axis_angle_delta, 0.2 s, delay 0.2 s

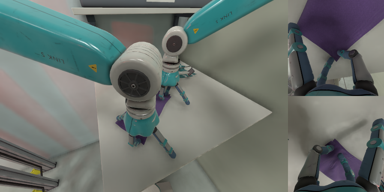R 462 -132 14, -1 -1 -100, -76 65 0, 18, tips 0 -17 123, 96 0 109, 0 15 123, -96 0 109. L 294 -17 14, 1 0 -100, 76 -65 1, 17, tips 0 14 123, 96 0 109, 0 -17 124, -96 0 109. Base. Head -6 42. Camera 159 -9 297, 74 -8 -67, -10 -99 0

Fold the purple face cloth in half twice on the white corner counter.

right position: 0.0 -0.1 -0.2; rotation: -0.82 -0.56 -0.10 0.2; gripper: 2.1; thumb: 0.0 -0.1 0.0; index: 0.0 0.0 0.0; middle: 0.0 0.3 0.0; ring: -0.1 0.0 0.0
left position: -0.1 0.0 -0.1; rotation: 0.61 0.74 -0.27 0.3; gripper: 1.3; thumb: 0.0 -0.1 0.0; index: 0.0 0.0 0.0; middle: 0.0 0.2 0.0; ring: -0.1 0.0 0.0
base: 0.0 0.0 0.0
